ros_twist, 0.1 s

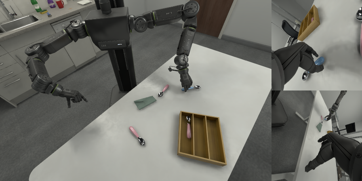R 542 -176 143, 32 12 -94, -34 94 0, 61, tips 13 -11 103, 13 89 104, 5 37 63, -9 33 56, -18 32 50. L 371 489 20, -3 17 -99, -99 -15 0, 19, tips 13 -17 104, 13 -62 105, 5 -36 62, -8 -34 55, -17 -33 50. Camera 951 217 714, -64 -8 -76, 0 100 -10

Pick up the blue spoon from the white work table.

right_twist: {linear: {x: 0.000, y: 0.000, z: 0.000}, angular: {x: 0.00, y: 0.00, z: 0.00}}
right_gripper: {position: 0.060}
right_thumb: {thumb_x: 0.000, thumb_y: 0.000, thumb_z: 0.000}
right_index: {index_x: 0.000, index_y: 0.000, index_z: 0.000}
right_middle: {middle_x: 0.000, middle_y: 0.000, middle_z: 0.000}
right_ring: {ring_x: 0.000, ring_y: 0.000, ring_z: 0.000}
right_little: {little_x: 0.000, little_y: 0.000, little_z: 0.000}
left_twist: {linear: {x: -0.003, y: 0.001, z: -0.008}, angular: {x: 0.00, y: 0.00, z: 0.00}}
left_gripper: {position: 0.020}
left_thumb: {thumb_x: 0.000, thumb_y: 0.000, thumb_z: 0.000}
left_index: {index_x: 0.000, index_y: 0.000, index_z: 0.000}
left_middle: {middle_x: 0.000, middle_y: 0.000, middle_z: 0.000}
left_ring: {ring_x: 0.000, ring_y: 0.000, ring_z: 0.000}
left_little: {little_x: 0.000, little_y: 0.000, little_z: 0.000}
